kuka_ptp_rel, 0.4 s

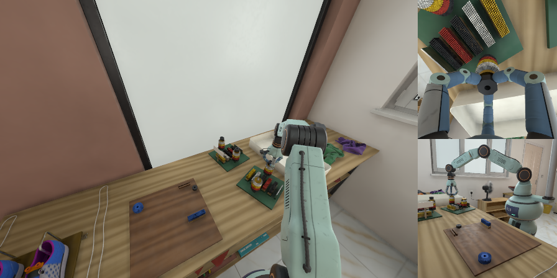R joints 46 54 63 4 60 -3, 446 -464 129, -1 1 -100, 71 -70 -1, 25, tips 0 -20 131, 20 7 131, -17 12 131. Torso joints 311. Base. Camera 49 171 780, 73 -36 -58, -44 -90 0

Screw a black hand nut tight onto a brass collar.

PTP_REL {A1 -0.02, A2 0.36, A3 -0.47, A4 0.10, A5 0.17, A6 36.89}
GRIP(10.8)
SET_index({index_x -0.8, index_y 2.0, index_z 1.0})
